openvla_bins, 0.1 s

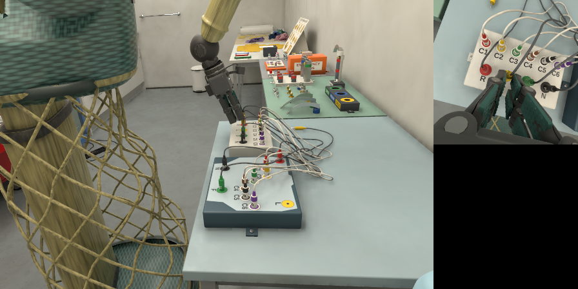R 62 -94 947, 42 83 37, -9 44 -89, 11. Base. Camera 424, -7 -90 -43

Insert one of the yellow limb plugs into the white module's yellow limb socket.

128 129 128 128 128 128 0 128 128 128
